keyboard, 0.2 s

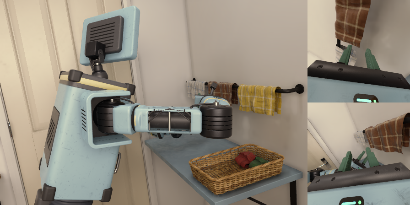R 231 213 1227, 11 -9 99, 98 18 -9, 41. L 252 331 1445, 85 -43 30, 40 90 16, 40. Base. Camera 1352, -2 17 98, 99 13 0

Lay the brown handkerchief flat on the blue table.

R> d2 r5 w2 i2 e1 j1
